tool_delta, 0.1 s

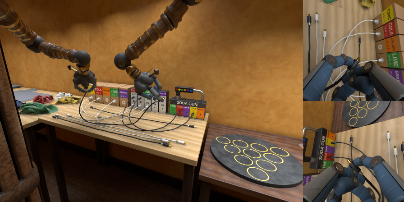R 51 230 813, 68 72 16, -69 70 -18, 0, tips 0 21 146, 15 -1 178, 0 -25 105, -14 3 177. L -443 232 1015, -26 76 59, -31 -65 70, 0, tips 0 -21 145, 14 1 177, 0 25 104, -15 -2 178. Base. Camera 429, 0 29 96, 100 -1 0

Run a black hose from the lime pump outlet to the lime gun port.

R485492509499489490500t500506492i485501491m500500508r517499490 L446483485499490511500t500494492i482499488m500500508r519501488 B500500500
